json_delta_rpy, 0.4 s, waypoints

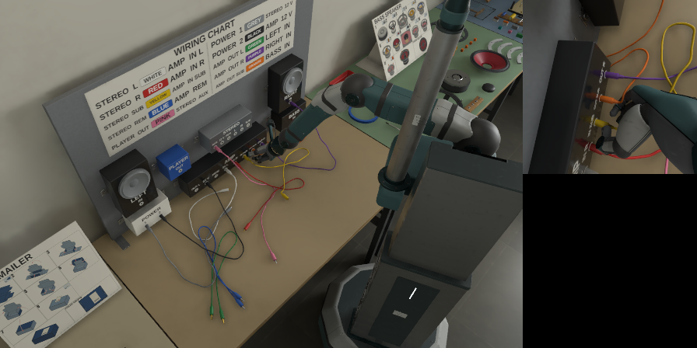R 131 699 55, -32 85 -42, 53 -21 -82, 12, tips 17 28 106, 17 67 107, 6 43 74. Base. Camera -909 235 1326, 59 24 -77, 37 -93 0

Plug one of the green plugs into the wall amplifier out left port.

{"arm": {"position": {"x": 5.5, "y": -28.2, "z": 11.2}, "rotation": {"roll": -0.2, "pitch": 0.9, "yaw": 0.4}, "thumb": {"thumb_x": 0.0, "thumb_y": 0.1, "thumb_z": 0.0}, "index": {"index_x": 0.0, "index_y": -2.0, "index_z": 0.0}, "middle": {"middle_x": 0.0, "middle_y": 0.1, "middle_z": -0.7}}, "base": {"forward": 0.1, "left": 0.0, "turn_left": 0.0}}
